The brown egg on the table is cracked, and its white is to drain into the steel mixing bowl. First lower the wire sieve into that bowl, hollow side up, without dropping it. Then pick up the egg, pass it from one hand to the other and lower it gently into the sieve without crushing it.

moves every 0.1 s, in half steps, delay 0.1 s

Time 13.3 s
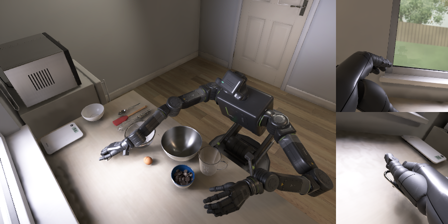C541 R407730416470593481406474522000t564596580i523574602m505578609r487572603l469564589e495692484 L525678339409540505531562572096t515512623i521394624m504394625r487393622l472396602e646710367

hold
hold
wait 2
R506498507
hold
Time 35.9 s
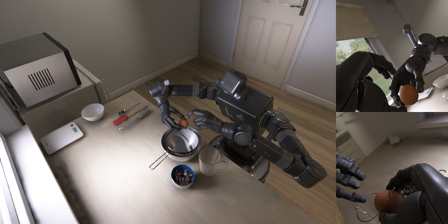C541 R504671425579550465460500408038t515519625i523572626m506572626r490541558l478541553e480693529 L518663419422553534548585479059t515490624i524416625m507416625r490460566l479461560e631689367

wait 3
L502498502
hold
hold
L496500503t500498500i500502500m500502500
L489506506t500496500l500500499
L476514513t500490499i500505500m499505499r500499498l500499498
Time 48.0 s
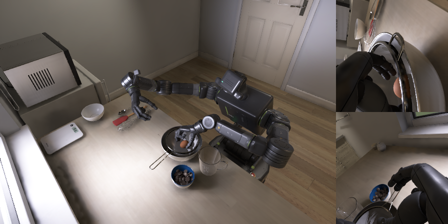C541 R468663439579550465460500408058t515510625i524584625m506584626r490540566l478539559e481686526 L506711432460585465566500425054t515488624i523419625m507419625r490460566l478461559e601670380

L518416500501500504500e520468506
L525414493502500508500e529470502
L539416480503500516500e551484488
L551422471505500524500
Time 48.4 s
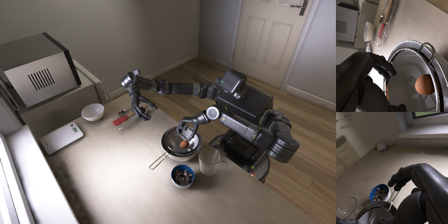C541 R468663439579550465460500408058t515510625i524584625m506584626r490540566l478539559e481686526 L509696432458584466566502425054t515488624i523419625m507419625r490460566l478461559e605665381

L561430461506500529500
L566438456506500531500
L563448458506500529500
L552458467505500525500e576526482
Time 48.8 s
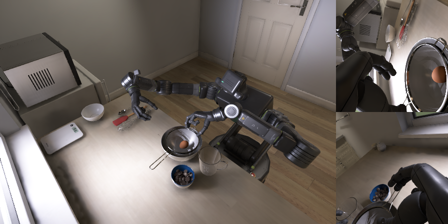C541 R468663439579550465460500408058t515510625i524584625m506584626r490540566l478539559e481686525 L520681424442575469564519426054t515488624i523419625m507419625r490460566l478461559e622668374

L536470478504500518500
L524480487502500510500
L511490494
L504496499500500502500
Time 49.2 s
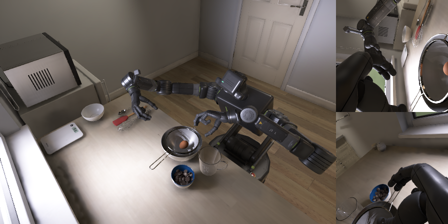C541 R468663439579550465460500409058t515510625i524584625m506584626r490540566l478539559e481686526 L528674418432567471561530426054t515488624i523419625m507419625r490460566l478461559e635672371

L502498500
hold
hold
hold
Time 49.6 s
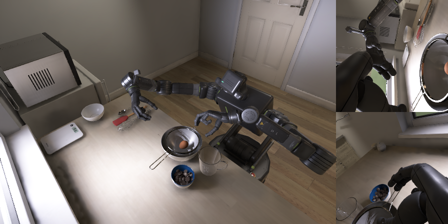C541 R468663439579550465460500408058t515510625i524584625m506584626r490540566l478539559e481686525 L528674418431567471560530426054t515488624i523419625m507419625r490460566l478461559e636672371

hold
hold
hold
hold
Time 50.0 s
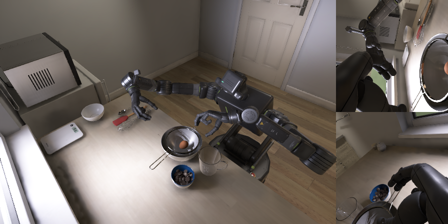C541 R468663439579550465460500408058t515510625i524584625m506584626r490540566l478539559e481686525 L528674418432567471561530426054t515488624i523419625m507419625r490460566l478461559e636672371

hold
hold
hold
hold
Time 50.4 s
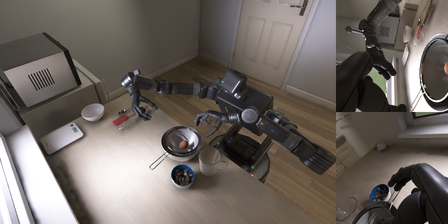C541 R468663439579550465460500408058t515510625i524584625m506584626r490540566l478539559e481686525 L528674418432567471561530426054t515488624i523419625m507419625r490460566l478461559e636672371

done
